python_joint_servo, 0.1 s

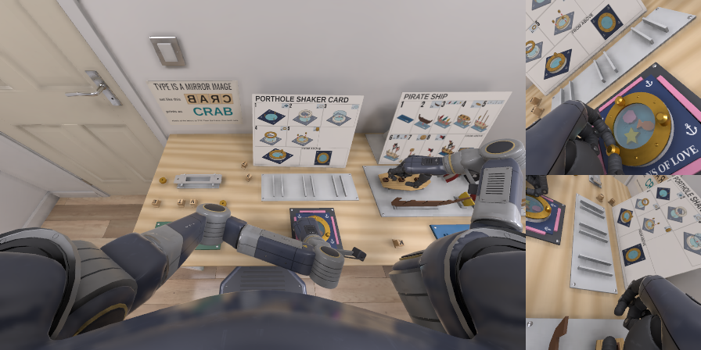R joints 78 57 -55 59 81 -98 -88, 415 -498 111, 0 0 -100, 49 87 0, 16, tips 17 25 107, 17 69 108, 7 44 74, -10 40 66, -22 39 59. L joints -30 36 -79 85 -1 -104 103, 250 -157 19, 0 0 -100, -100 0 0, 3, tips 17 -34 106, 18 -58 108, 6 -45 62, -10 -43 56, -22 -42 51. Torso joints 580. Base. Head 0 58. Camera 101 -3 666, 53 0 -85, 0 -100 0
right.servo_j([1.363, 0.989, -0.956, 1.033, 1.411, -1.711, -1.544])
right.gripper.move(0.016)
right.move_thumb(0.017, 0.025, 0.107)
right.move_index(0.017, 0.069, 0.108)
right.move_middle(0.007, 0.044, 0.074)
right.move_ring(-0.010, 0.040, 0.066)
right.move_little(-0.022, 0.039, 0.059)
left.servo_j([-0.532, 0.631, -1.372, 1.488, -0.013, -1.808, 1.803])
left.gripper.move(0.003)
left.move_thumb(0.017, -0.034, 0.106)
left.move_index(0.018, -0.058, 0.108)
left.move_middle(0.006, -0.045, 0.062)
left.move_ring(-0.010, -0.043, 0.056)
left.move_little(-0.022, -0.042, 0.051)
torso.move(0.580)
base.move(0.000, 0.000, 0.000)
head.move(-0.002, 1.013)

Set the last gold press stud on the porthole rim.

right.gripper.move(0.017)
right.move_thumb(0.017, 0.024, 0.107)
right.move_index(0.017, 0.068, 0.108)
right.move_ring(-0.010, 0.040, 0.065)
right.move_little(-0.021, 0.040, 0.059)
left.servo_j([-0.531, 0.631, -1.371, 1.489, -0.013, -1.808, 1.802])
left.gripper.move(0.000)
left.move_thumb(0.017, -0.035, 0.106)
left.move_index(0.018, -0.057, 0.108)
left.move_middle(0.006, -0.045, 0.063)
